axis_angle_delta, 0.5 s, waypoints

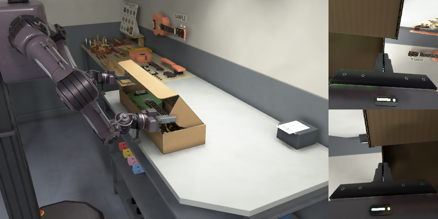R 540 -298 151, 99 2 -12, -2 100 0, 2. L 520 302 149, 99 4 -12, -4 100 -1, 2. Base. Camera 112 -1291 683, 33 85 -41, 93 -38 -2

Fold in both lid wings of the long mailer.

right position: -0.6 0.2 -1.8; rotation: -0.04 -1.00 0.04 4.7; gripper: 0.0
left position: -0.6 -0.2 -1.8; rotation: 0.12 -0.99 -0.10 4.6; gripper: 0.0
base: 0.0 0.0 0.0
